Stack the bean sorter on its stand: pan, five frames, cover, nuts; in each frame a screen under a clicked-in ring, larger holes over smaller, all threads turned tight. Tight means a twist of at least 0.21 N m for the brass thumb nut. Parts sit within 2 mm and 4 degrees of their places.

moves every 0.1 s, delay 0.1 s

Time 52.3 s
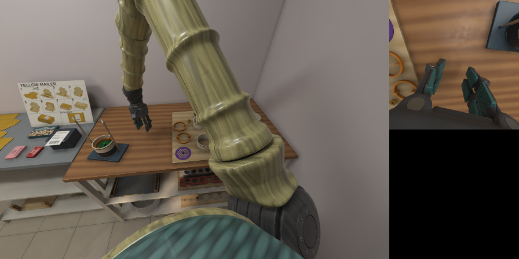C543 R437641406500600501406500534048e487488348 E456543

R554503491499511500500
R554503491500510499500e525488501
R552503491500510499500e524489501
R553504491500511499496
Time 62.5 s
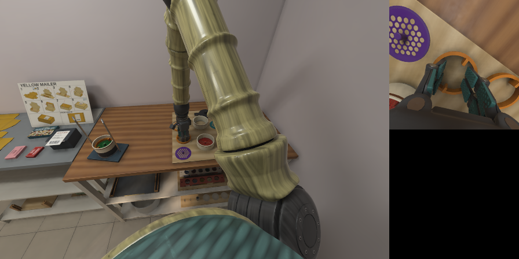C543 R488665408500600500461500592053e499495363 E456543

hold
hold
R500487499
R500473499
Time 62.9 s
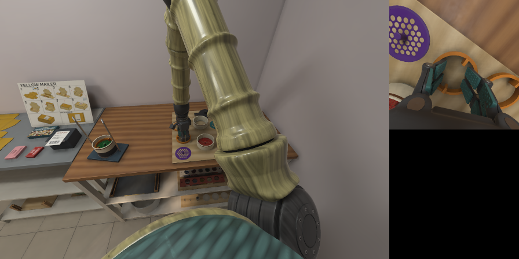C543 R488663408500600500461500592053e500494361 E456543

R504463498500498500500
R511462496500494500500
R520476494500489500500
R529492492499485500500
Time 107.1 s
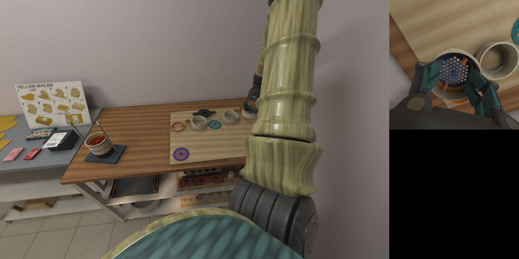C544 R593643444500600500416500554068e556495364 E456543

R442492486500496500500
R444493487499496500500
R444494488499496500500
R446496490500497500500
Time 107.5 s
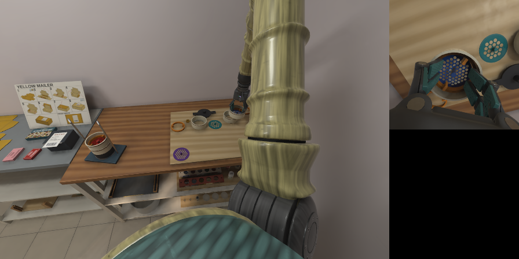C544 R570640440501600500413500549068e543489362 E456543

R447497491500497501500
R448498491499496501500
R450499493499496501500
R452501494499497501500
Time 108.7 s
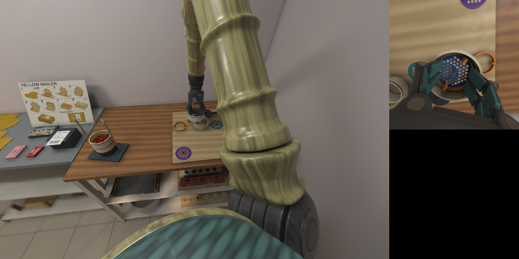C543 R502634430500600500406500535068e505483353 E456543

R445493488500496500500
R445493487500497500500
R446494488500497501500
R446495489500496501500
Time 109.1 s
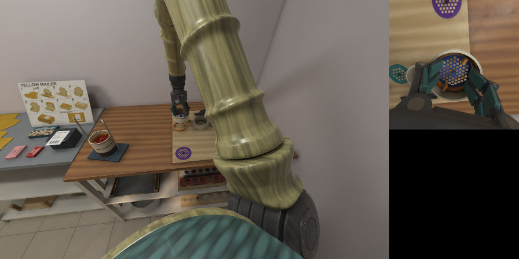C543 R478632425500600500404500529068e492484346 E456543

R447494489500496500500
R446494488500497500500
R445494488500497501500
R446494489500496501500
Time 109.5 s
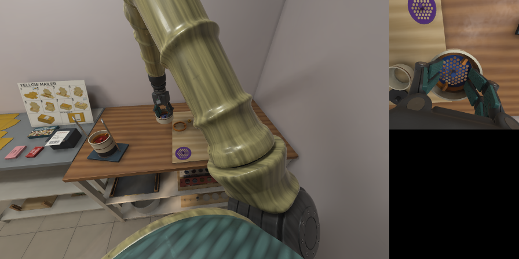C543 R454630420501600500403500524068e479486339 E456543

R447494489500496501500
R446495489499496500500
R446494489500496500500
R446495489500497501500
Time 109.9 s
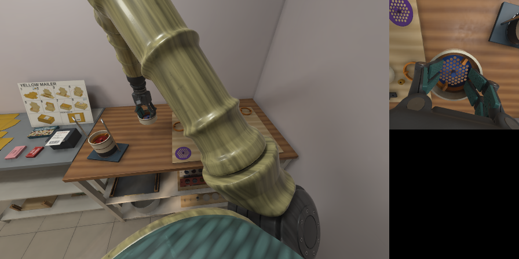C543 R430627416501600500402501518068e468490333 E456543

R446495490500497501500
R446495493500497501500
R446496496500498501500
R445497497500498500500
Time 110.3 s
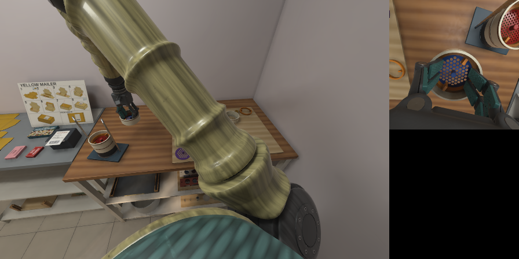C543 R406626413500600500401500514068e457497329 E456543

R446498499
R448499497
R459501482e491509497
R472501464e502493493
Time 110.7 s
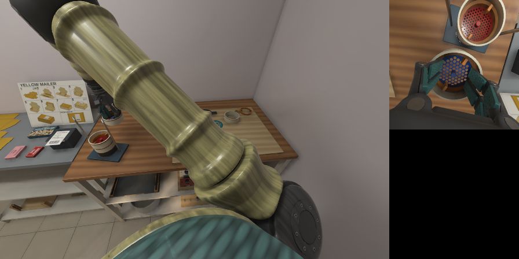C543 R384626409501600499401501513068e449506328 E456543

R485499455e507482488
R492499452e510480488
R494500459e508483488
R496501470e505489492
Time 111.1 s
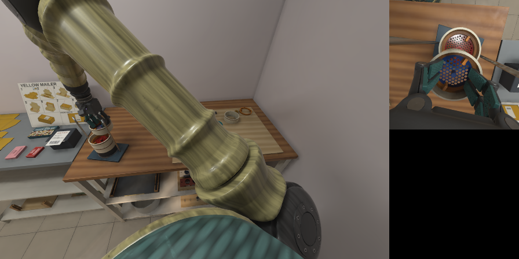C543 R379626390500600500401500513068e451499323 E456543

R498500484e504494498
R500500495
hold
hold
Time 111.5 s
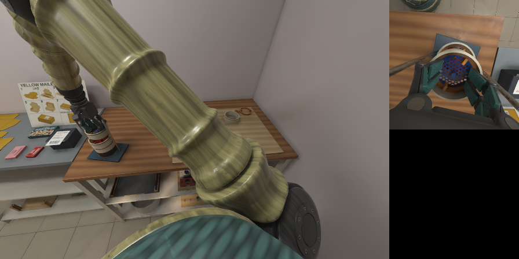C543 R378626386500600500401500513068e452498322 E456543

hold
R500499499
R500498499
R500497499
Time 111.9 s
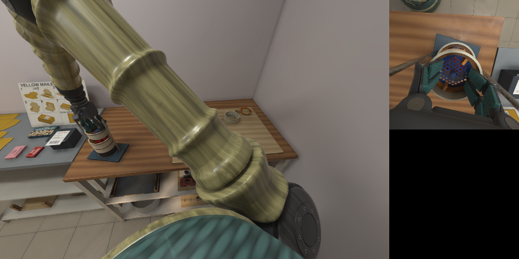C543 R378626386500600500401500513068e452498322 E456543

R501498499
hold
hold
hold
R498501493
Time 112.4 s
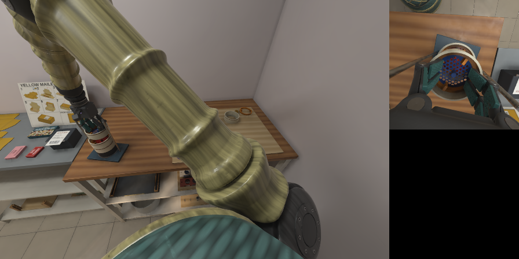C543 R378626386500600500401500513068e452497322 E456543

R497504488e502498499
R498505491e504499506
R500505498e504501508
R500506500e502502506
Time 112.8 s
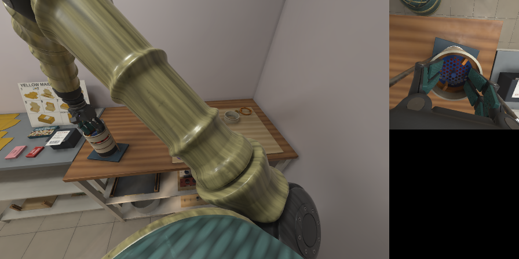C543 R378628383500600500401500513068e453497323 E456543

R500506500
R500504499
R500504499
hold
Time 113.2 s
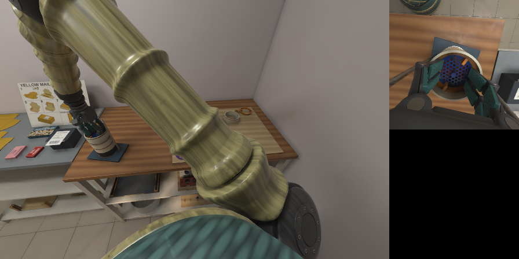C543 R378630382500600500401500513068e453498324 E456543

hold
R500499500500500500490
R500499500500500500490
R500499500500500500490
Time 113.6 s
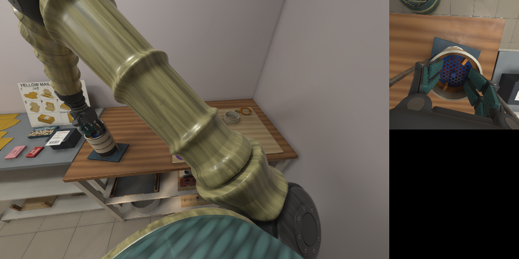C543 R377631383500600500401500513060e453498325 E456543

hold
hold
hold
hold
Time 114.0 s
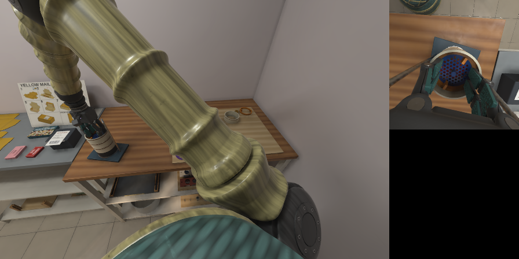C543 R378631383500600500401500513059e453498325 E456543

hold
R500500500
R501501500
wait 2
R500500500
hold
R500493500500500500494
R500479500
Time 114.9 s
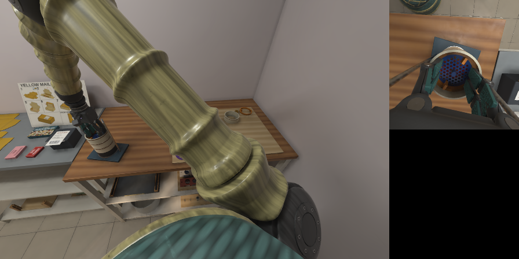C543 R378630383501600500401501513055e453498324 E456543

R501471508500500501497
R504473522
R506482538500500500500
R507494550
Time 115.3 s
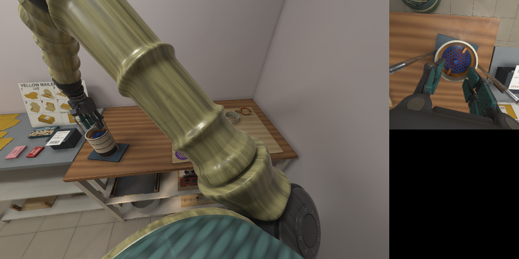C543 R379619392500600500401500513052e457495328 E456543

R511500553
R520500550
R533499535
R546501513501501500500
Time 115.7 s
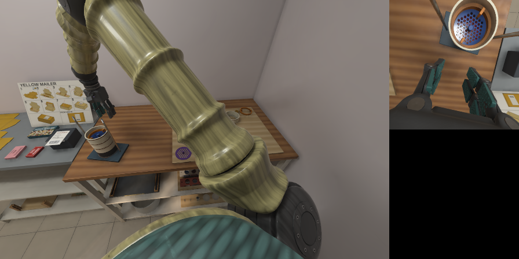C543 R388619412500600499401500513052e463499340 E456543

R552503495501504500500
R554506487501507500500
R553510485500510500496
R552513484499512499500
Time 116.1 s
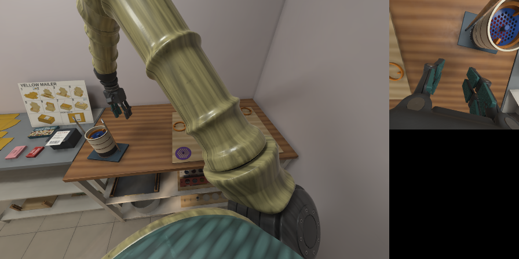C543 R411622409499600500403499523052e474488338 E456543

R551515483499514499494
R549517482500516499500
R549517482500517499497
R549518481500517499500
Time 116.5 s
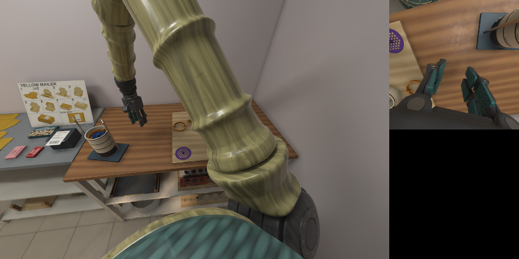C543 R434629401500600500411500545043e479482334 E456543

R550518482500517500500e513491499
R550518482499518500500e514493502
R549518482499518499495e512495502
R549518482500517499500e511496503
